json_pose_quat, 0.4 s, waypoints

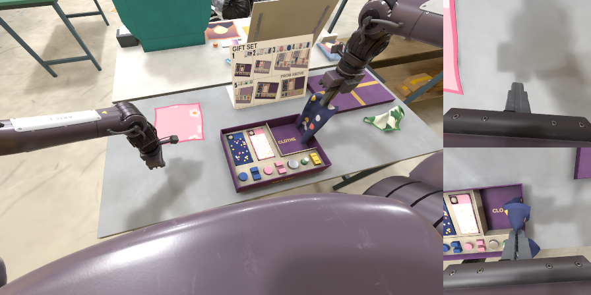R 462 -492 246, -1 1 -100, 0 -100 -1, 3. L 459 153 53, 0 0 -100, -100 0 0, 0. Base. Head -14 60. Camera 121 -19 692, 48 -12 -87, -24 -97 0
{"right": {"position": [0.462, -0.492, 0.246], "rotation": [0.003, -1.000, 0.002, 0.005], "gripper": 0.003}, "left": {"position": [0.459, 0.153, 0.053], "rotation": [0.001, 0.706, -0.708, -0.003], "gripper": 0.000}, "base": [0.000, 0.000, 0.000], "head": [-0.246, 1.048]}

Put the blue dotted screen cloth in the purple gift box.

{"right": {"position": [0.462, -0.494, 0.230], "rotation": [0.002, -1.000, 0.002, 0.003], "gripper": 0.002}, "left": {"position": [0.459, 0.153, 0.054], "rotation": [0.001, 0.706, -0.708, -0.002]}}
